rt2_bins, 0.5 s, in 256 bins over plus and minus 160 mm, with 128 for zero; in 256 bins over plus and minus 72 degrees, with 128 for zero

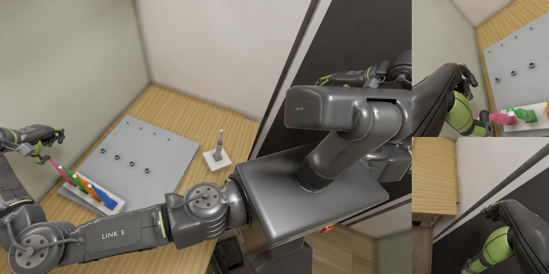R 285 -317 351, 0 0 -100, 96 29 0, 96, tips 15 -12 123, 21 106 124, 4 106 125, -13 107 122, -28 104 102. L 394 609 259, -1 1 -100, -86 51 1, 30, tips 16 -16 107, 16 -78 108, 6 -44 74, -10 -41 64, -21 -39 59. Base. Camera -83 285 848, 54 -22 -81, -31 -95 5

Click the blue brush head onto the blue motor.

0 128 127 128 128 128 128 0 128 128 128 128 128 128 128 128 128 128 128 128 128 128 128 141 65 125 129 128 194 176 128 128 128 128 128 128 128 128 128 128 128 129 128 128 128 128 128 128
